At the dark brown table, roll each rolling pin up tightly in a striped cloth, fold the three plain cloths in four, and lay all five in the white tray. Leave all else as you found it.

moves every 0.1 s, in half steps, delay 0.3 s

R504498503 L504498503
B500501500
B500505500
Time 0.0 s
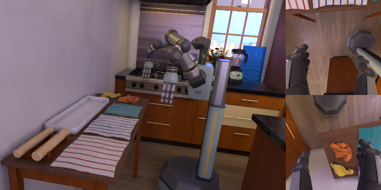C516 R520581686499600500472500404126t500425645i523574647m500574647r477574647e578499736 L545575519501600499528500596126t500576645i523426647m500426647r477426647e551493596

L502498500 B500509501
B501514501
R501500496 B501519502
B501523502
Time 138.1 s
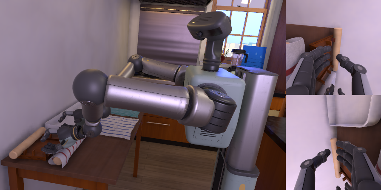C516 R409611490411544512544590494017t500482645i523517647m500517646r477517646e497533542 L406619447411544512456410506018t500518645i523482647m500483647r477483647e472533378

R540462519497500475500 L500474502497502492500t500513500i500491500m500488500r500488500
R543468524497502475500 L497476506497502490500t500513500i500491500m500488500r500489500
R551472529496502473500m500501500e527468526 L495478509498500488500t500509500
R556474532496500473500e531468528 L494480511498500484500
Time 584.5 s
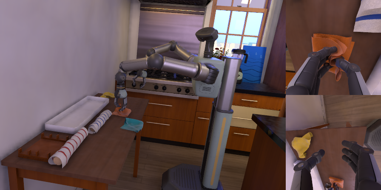C516 R499602703474597499595526485046t500467645i523531647m500531647r477531647e576510745 L472627600507600499401507514000t500505645i523501644m500489649r477501644e526533562

hold
hold
hold
L502500498t500496496i500493501m500507496r500493501
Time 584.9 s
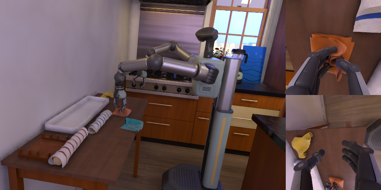C516 R499602703474597499595526485046t500467645i523531647m500531647r477531647e576510745 L471628600508600499401508514000t500505645i523501644m500489649r477501644e525533562

Lt500513500i500481503m500492498r500482503
L504500499t500524500i500476502m500482497r500469502
Lt500528500i500474501m500479498r500475501
Lt500521500i500481500r500482500
Li500489500m500492500
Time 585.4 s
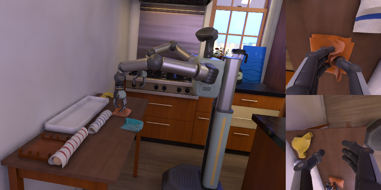C516 R499602703474597499595526485046t500467645i523531647m500531647r477531647e576510745 L471628600508600499401508514012t500513645i523486647m500483647r477486647e525533562

Lt500505500
Lr500498500
hold
hold
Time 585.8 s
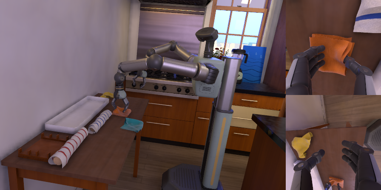C516 R499602703474597499595526485046t500467645i523531647m500531647r477531647e576510745 L471628600508600499401508514048t500533645i523469647m500468647r477469647e525533562

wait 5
L502498500
L500496500
hold
L500496498
L500494498
L500492498
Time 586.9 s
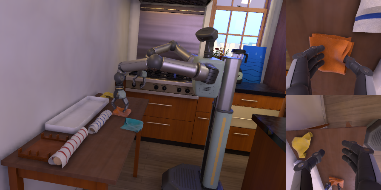C516 R499602703474597499595526485046t500467645i523531647m500531647r477531647e576510745 L471628600508600499401508514048t500533645i523468647m500468647r477468647e525533563

L500494500
L500494500
L500492500
L498490498
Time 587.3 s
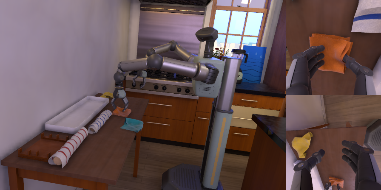C516 R499602703474597499595526485046t500467645i523531647m500531647r477531647e576510745 L470627600508600499401508514048t500533645i523468647m500468647r477468647e525533564

L498490498e500494518
L498492500e502488518
L498490500500500500500
L498490500
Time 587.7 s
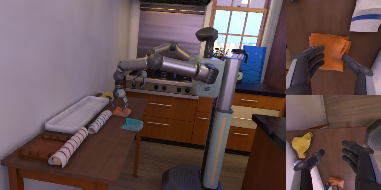C516 R499602703474597499595526485046t500467645i523531647m500531647r477531647e576510745 L469625600508600499401509514048t500533645i523468647m500468647r477468647e526531565

L496490499
L494490501
L494490501500500502500
L496490501
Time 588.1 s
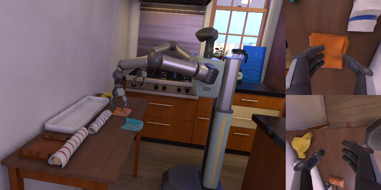C516 R499602703474597499595526485046t500467645i523531647m500531647r477531647e576510745 L468624601509600499401509514048t500533645i523468647m500468647r477468647e526530567

L498488502502500502500
L502486500501500504500
L504486499
L504486501500500502500
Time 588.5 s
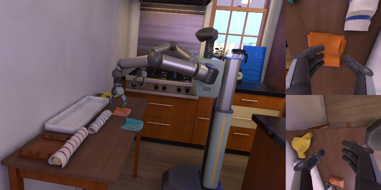C516 R499602703474597499595526485046t500467645i523531647m500531647r477531647e576510745 L466621601507600499401507514048t500533645i523468647m500468647r477468647e526529569

L504484501500500502500
L506482501501500504500
L506482499501500504500
L506488497
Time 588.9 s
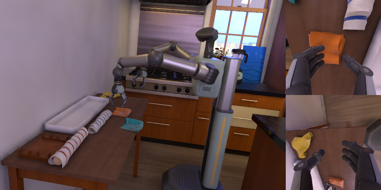C516 R499602703474597499595526485046t500467645i523531647m500531647r477531647e576510745 L467619602505600499401505514048t500533645i523468647m500468647r477468647e526527567

hold
hold
hold
hold
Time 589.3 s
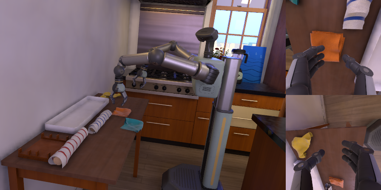C516 R499602703474596499595526485046t500467645i523531647m500531647r477531647e576510745 L467616602504600500401504514048t500533645i523468647m500468647r477468647e527525564

hold
L503498496
hold
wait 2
L510510497500500502500t500496500i500503500m500503500r500503500
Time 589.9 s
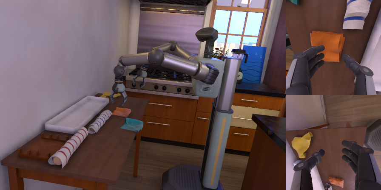C516 R499602703474597499595526485046t500467645i523531647m500531647r477531647e576510745 L467616601504600500401504514048t500533645i523468647m500468647r477468647e527525564

L521520497501500504500t500495500i500505500m500505500r500505500
L523524497501500504500t500495500i500505500m500505500r500505500
L521522497501500504500t500494500i500505500m500505500r500505500
L516522498t500498500i500501500m500501500r500501500
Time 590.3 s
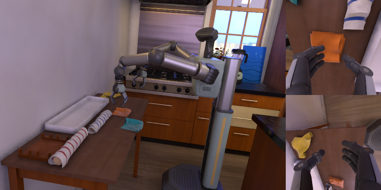C516 R499602703474597499595526485046t500467645i523531647m500531647r477531647e576510745 L469619601502600500401502514044t500531645i523470647m500470647r477470647e527526561

L512520500500500502500t500495499i500502500m500502500r500502500
L510520499t500498500
L508520499t500497499
L504520499t500494498i500503499m500503499r500503499
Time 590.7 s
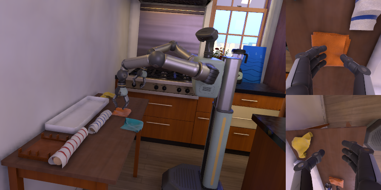C516 R499602703474596499595526485046t500467645i523531647m500531647r477531647e576510745 L472624601500600500401500514036t500527645i523474647m500473647r477474647e527528556

L504520501t500501500i500501500m500502500r500501500
L504518501t500501500
L504514499
L502512498
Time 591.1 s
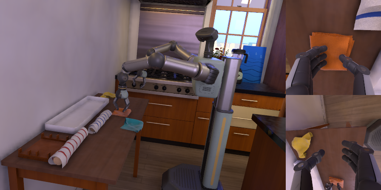C516 R499602703474597499595526485046t500467645i523531647m500531647r477531647e576510745 L473629601500600500401500514029t500523644i523476646m500476646r477476646e527530556

L502510498t500501501
L502506498
L502504498
hold
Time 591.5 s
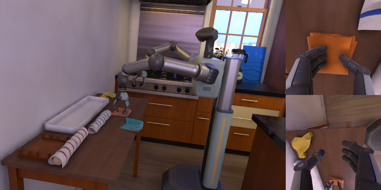C516 R499602703474597499595526485046t500467645i523531647m500531647r477531647e576510745 L473632601500600500401500514031t500525644i523476646m500476646r477476646e526532556

hold
L504504499
L508504497
L515502494m500499500
L521502493
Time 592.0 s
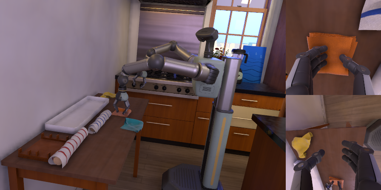C516 R499602703474596499595526485046t500467645i523531647m500531647r477531647e576510745 L473632601500600500401500514031t500525645i523476646m500476646r477476646e526532556

L523502493i500499501
L523502493
L525502491m500499501
L527502492i500498501r500499501
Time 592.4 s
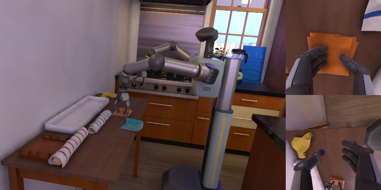C516 R499602703474597499595526485046t500467645i523531647m500531647r477531647e576510745 L476632600500600500401500514031t500526645i523477646m500477646r477476646e527532553

L532502490i500497501
L534502490
L538504491t500500499e507494479
L538504489i500497500
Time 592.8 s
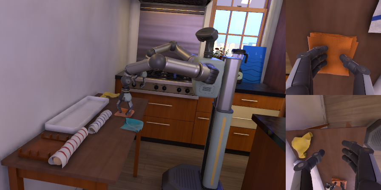C516 R499602703474597499595526485046t500467645i523531647m500531647r477531647e576510745 L480632599500600500401500514032t500526645i523477647m500476647r477476647e528531548

L538502489
L538502489m500498500
L536502491i500497501r500498500
L536502491t500500501
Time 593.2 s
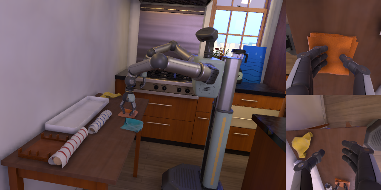C516 R499602703474596499595526485046t500467645i523531647m500531647r477531647e576510745 L487632597500600500401500514031t500526645i523477646m500477647r477477647e530530543

L531502492
L527502492
L523502493
L519502494
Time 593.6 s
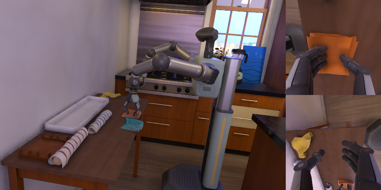C516 R499602703474597499595526485046t500467645i523531647m500531647r477531647e576510745 L494632595500600500401500514032t500526645i523476647m500476647r477476647e531530538

L517502496
L517502496
L515502496
L513502496
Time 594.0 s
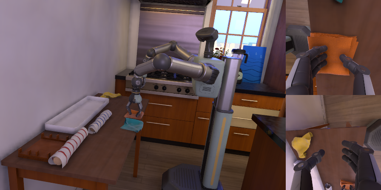C516 R499602703474597499595526485046t500467645i523531647m500531647r477531647e576510745 L498632594500600500401500514032t500526645i523476647m500476647r477476647e532530536

Lt500499499
L506502497
hold
Li500498501
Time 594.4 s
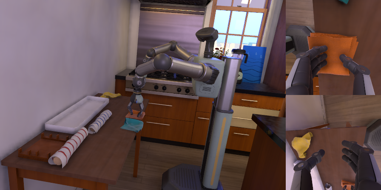C516 R499602703474597499595526485046t500467645i523531647m500531647r477531647e576510745 L500632594500600500401500514032t500526645i523476647m500476647r477476647e533530535

Lt500501500
L508502497
L513504496
L513504496
L513504496
L511504495
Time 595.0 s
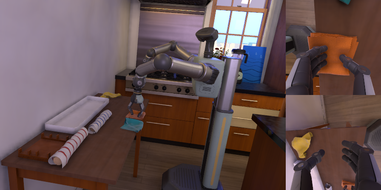C516 R499602703474597499595526485046t500467645i523531647m500531647r477531647e576510745 L501632594500600500401500514032t500525644i523476647m500476647r477476647e533530534

L508502497m500500501
L506500497r500498501
L504498499
L502498498m500499500
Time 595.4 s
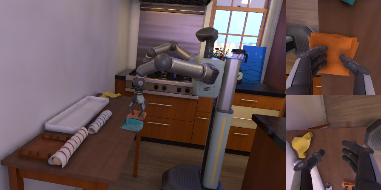C516 R499602703474596499595526485046t500467645i523531647m500531647r477531647e576510745 L502632593500600500401500514032t500526644i523477647m500476646r477476646e533530533

L500498500i500497500
L496496499
L494496501r500501500
L494496503i500501500
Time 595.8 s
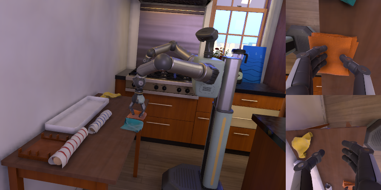C516 R499602703474597499595526485046t500467645i523531647m500531647r477531647e576510745 L503632593500600500401500514032t500526644i523475647m500476647r477475647e533530533

L494496503i500502500
L494492501m500501500
L496486501i500502500
L496478501
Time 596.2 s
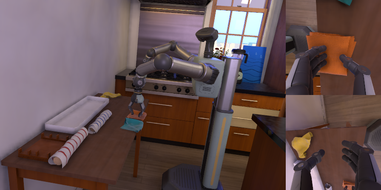C516 R499602703474597499595526485046t500467645i523531647m500531647r477531647e576510745 L501631594500600500401500514032t500526644i523474647m500475647r477475647e533529534

L496474503
L495472505502500502500
L495470507501500504500
L495464507503500506500
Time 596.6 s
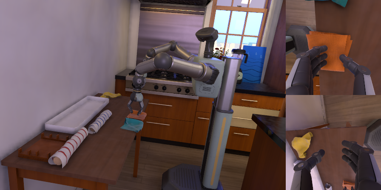C516 R499602702474597499595526485046t500467645i523531647m500531647r477531647e576510745 L499627594500600500401500514032t500526644i523476647m500476647r477475647e533527535

L496462512507500509500e509480493
L496460514509500511500
L496456514508500513500
L494452517510498513500
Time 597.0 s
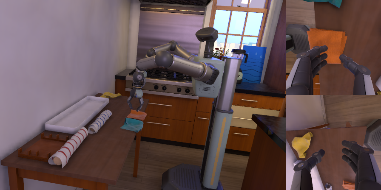C516 R499602703474597499595526485046t500467645i523531647m500531647r477531647e576510745 L498620596496600503401495514031t500526644i523476647m500476647r477475647e535524533

L494454517510498513500
L499470510507500509500
hold
hold
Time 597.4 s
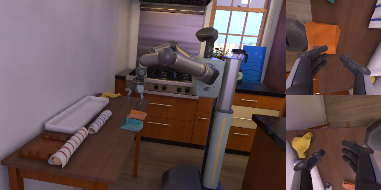C516 R499602703474597499595526485046t500467645i523531647m500531647r477531647e576510745 L496610600486598510402484513031t500526644i523476647m500476647r477475647e538520529

L502500500
hold
hold
B503497500
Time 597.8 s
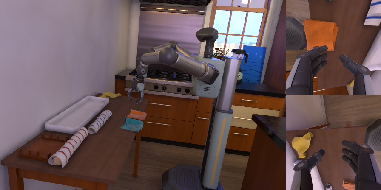C516 R499602703474597499595526485046t500467645i523531647m500531647r477531647e576510745 L496609601484598511402483513031t500526644i523476647m500476647r477475647e539520528

B510488500
L500500502 B521477500
B530466500
B535461499
B535460499
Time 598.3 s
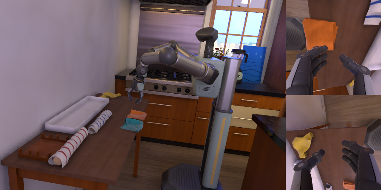C516 R498601705473596500595526485046t500467645i523531647m500531647r477531647e572510750 L494609603484598512402483513031t500526644i523476647m500476647r477475647e535520534

B531465500
B523474500
B513487500
hold
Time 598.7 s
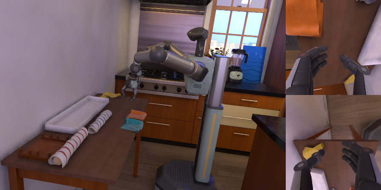C516 R484603726474597499595525484046t500467645i523531647m500531647r477531647e560510769 L480610624485598511402483513031t500526644i523476647m500476647r477475647e522520553

hold
hold
hold
hold
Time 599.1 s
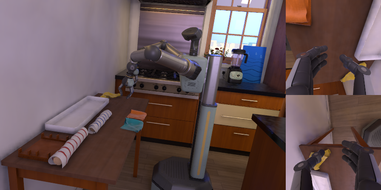C516 R481602731474597499595526485046t500467645i523531647m500531647r477531647e557510773 L477609629484598511402483513031t500526644i523476647m500476647r477475647e520520556

hold
hold
hold
hold
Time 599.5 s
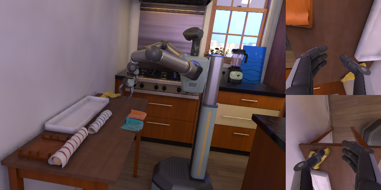C516 R481603731474597499595526484046t500467645i523531647m500531647r477531647e557510773 L477609629484598511402483513031t500526644i523476647m500476647r477475647e520520556

hold
R488504496496500501500t500497500i500503500m500503500r500503500
R477510493492500503500t500493500i500507500m500507500r500507500
R473512492490500503500t500490500i500510500m500510500r500510500
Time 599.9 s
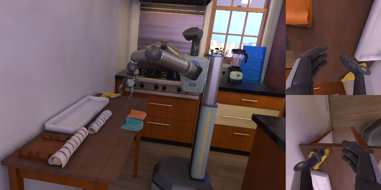C516 R481602730474596499595526484046t500467645i523531647m500531647r477531647e557510773 L477609629484598511402483513031t500526644i523476647m500476647r477475647e520520556

R473512492490500503500t500488500i500512500m500511500r500512500
R473512492492500503500t500488500i500512500m500512500r500512500
R473510492491500505500t500487500i500512500m500512500r500512500
R473510490489500505500t500487500i500512500m500512500r500512500
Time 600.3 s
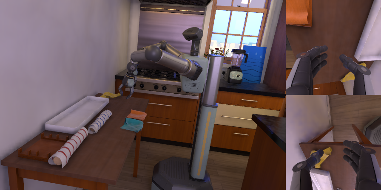C516 R475605729472596493595526483060t500461645i523538647m500538647r477538647e555513773 L477609629484598511402483513031t500526644i523476647m500476647r477475647e520520556

R473510492490500503500t500488500i500511500m500511500r500511500
R473510492490500503500
R471510492489500505500
R473512490491500505500
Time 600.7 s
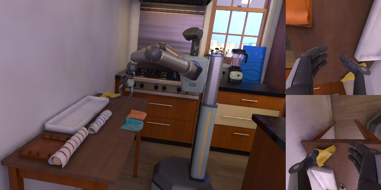C516 R469607727470594486594527481088t500447645i523552647m500552647r477552647e553517773 L477609629484598511402483513031t500526644i523476647m500476647r477475647e520520556

R473512490492500503500
R473510492490500503500
R473510492489500505500
R473512492489502505500
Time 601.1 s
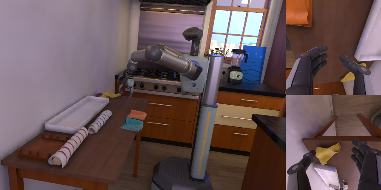C516 R462610725468593479594528479098t500442645i523557647m500558647r477558647e550521772 L477609629484598511402483513031t500526644i523476647m500476647r477475647e520520556

R473512490492502503500
R473510492492500503500
R473510490490500503500
R473510492489500505500
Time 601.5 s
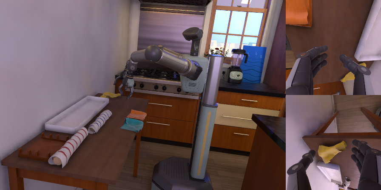C516 R456613724466590473593528476099t500441645i523558647m500558647r477558647e547526771 L477609629484598511402483513031t500526644i523476647m500476647r477475647e520520556

R477510493491500505500
R486506496
Re493498491
hold
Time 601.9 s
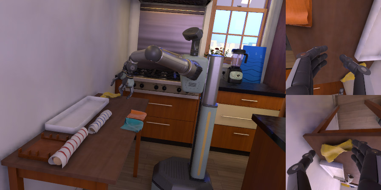C516 R449616722464587466593528474099t500441645i523558647m500558647r477558647e545530769 L477609629484598511402483513031t500526644i523476647m500476647r477475647e520520556

hold
R504496499493510495500t500502500i500499500r500499500
R506494497487518492500t500506500i500496500m500497500r500496500
R506494497487520492500t500509500i500492500m500493500r500492500
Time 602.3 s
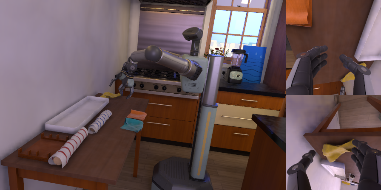C516 R448616721463586465592528474099t500441645i523558647m500558647r477558647e544530769 L477609629484598511402483513031t500526644i523476647m500476647r477475647e520520556

R506494497487522492500t500511500i500490500m500490500r500490500
R507492495487522492500i500489500m500490500r500489500
R509494495487520492500i500489500m500490500r500489500
R506494497487520492500t500504500i500489500m500489500r500489500
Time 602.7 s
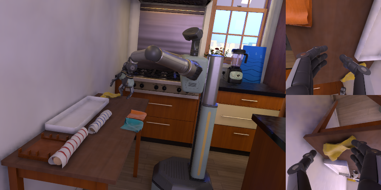C516 R448615721463585462589521460089t500447645i523552647m500553647r477553647e546532771 L477609629484598511402483513031t500526644i523476647m500476647r477475647e520520556

R506494497487520490500t500505500i500488500m500489500r500488500
R506494497487520490500t500507500i500488500m500489500r500488500
R508496497487520490500t500508500i500494500m500489500r500494500
R508494497485522490500t500509500i500495500m500495500r500495500
